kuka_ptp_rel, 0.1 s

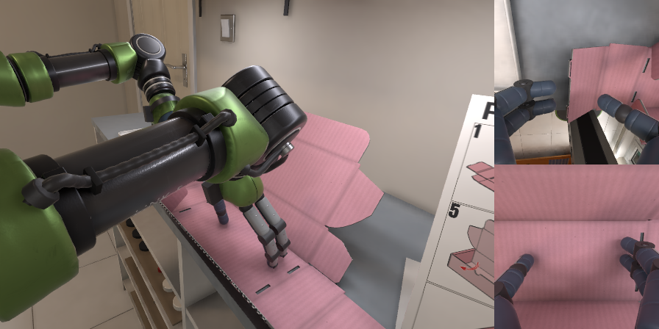R joints -15 1 94 36 -76 90, 509 -49 20, 28 0 -96, 12 -99 4, 106, tips 0 -62 145, 12 60 146, -12 61 147. L joints 12 6 91 49 -103 88, 494 204 42, 0 -16 -99, 2 -99 16, 45, tips 0 32 129, 12 -30 131, -12 -30 131. Torso joints 747. Base. Camera 277 -332 313, 56 71 -42, 80 -60 5

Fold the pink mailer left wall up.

R: GRIP(109.7)
L: PTP_REL {A1 0.52, A2 0.17, A3 -1.78, A4 0.99, A5 0.54, A6 -1.34}
L: GRIP(45.1)
